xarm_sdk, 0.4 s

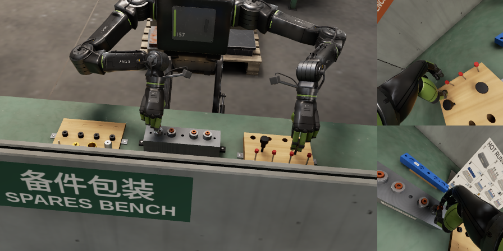R 504 -79 886, 0 0 -100, 100 0 0, 4, tips 18 33 106, 18 60 108, 6 44 67, -10 40 60, -21 37 55. L 570 365 939, 0 0 -100, -100 -1 0, 37, tips 15 -21 124, 24 -73 125, 6 -72 125, -10 -40 66, -21 -39 59. Base. Camera 1545 74 1869, -73 -3 -68, -8 100 4
right.set_servo_cartesian([504.0, -79.3, 886.0, -179.7, -0.1, 89.8])
right.set_gripper_position(31)
right.move_thumb(17.6, 33.3, 105.7)
right.move_index(18.1, 60.0, 107.7)
right.move_middle(6.4, 43.8, 66.5)
right.move_ring(-9.8, 40.0, 59.8)
right.move_little(-20.6, 36.6, 55.4)
left.set_servo_cartesian([570.0, 364.6, 938.7, -180.0, 0.1, -89.4])
left.set_gripper_position(324)
left.move_thumb(14.7, -20.8, 124.1)
left.move_index(23.6, -72.7, 125.1)
left.move_middle(6.4, -72.1, 125.3)
left.move_ring(-9.7, -40.1, 66.2)
left.move_little(-21.4, -39.2, 59.3)
base.move(0.0, 0.0, 0.0)

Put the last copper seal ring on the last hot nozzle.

right.set_servo_cartesian([504.1, -80.3, 878.5, -180.0, -0.3, 89.9])
right.set_gripper_position(5)
right.move_thumb(17.7, 34.8, 104.4)
right.move_index(18.5, 56.1, 105.7)
right.move_middle(6.4, 43.8, 66.3)
right.move_ring(-10.0, 40.2, 60.3)
right.move_little(-20.0, 36.5, 55.4)
left.set_servo_cartesian([570.0, 363.8, 939.0, -180.0, 0.2, -89.5])
left.set_gripper_position(322)
left.move_thumb(14.6, -21.0, 124.1)
left.move_index(23.4, -72.7, 125.1)
left.move_middle(6.4, -72.0, 125.3)
left.move_ring(-9.7, -40.1, 66.3)
left.move_little(-21.2, -39.2, 59.4)
base.move(-0.2, -0.3, 0.0)
